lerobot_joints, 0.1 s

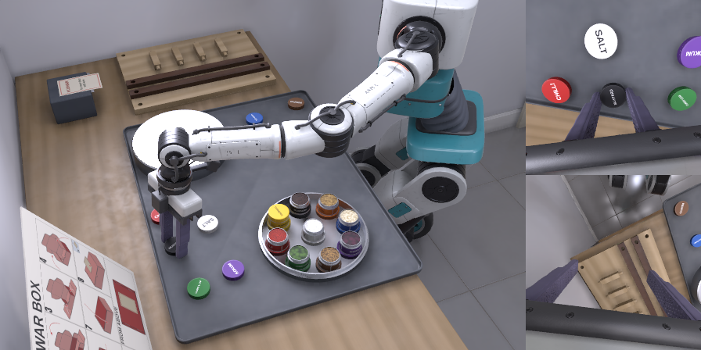R joints 125 17 -107 67 -57 98 -133, 514 -107 253, 0 0 -100, 0 100 0, 128. L joints 79 65 -74 45 78 -84 34, 493 667 18, 8 11 -99, -82 58 0, 46. Torso joints 268. Base. Camera 100 1378 983, 19 -69 -69, -97 -25 -1
{"right_j1.pos": 124.7, "right_j2.pos": 16.9, "right_j3.pos": -107.0, "right_j4.pos": 67.1, "right_j5.pos": -57.4, "right_j6.pos": 97.8, "right_j7.pos": -132.6, "right_grip.pos": 100, "left_j1.pos": 79.4, "left_j2.pos": 64.8, "left_j3.pos": -74.1, "left_j4.pos": 44.9, "left_j5.pos": 78.0, "left_j6.pos": -84.4, "left_j7.pos": 34.3, "left_grip.pos": 36, "t1.pos": 267.9, "forward.pos": 0.0, "left.pos": 0.0, "turn_left.pos": 0.0}

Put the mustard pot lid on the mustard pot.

{"right_j1.pos": 124.7, "right_j2.pos": 17.0, "right_j3.pos": -107.0, "right_j4.pos": 67.1, "right_j5.pos": -57.4, "right_j6.pos": 97.8, "right_j7.pos": -132.6, "right_grip.pos": 100, "left_j1.pos": 79.8, "left_j2.pos": 64.9, "left_j3.pos": -74.0, "left_j4.pos": 45.0, "left_j5.pos": 77.8, "left_j6.pos": -84.9, "left_j7.pos": 34.3, "left_grip.pos": 28, "t1.pos": 268.0, "forward.pos": 0.2, "left.pos": 0.2, "turn_left.pos": 0.0}
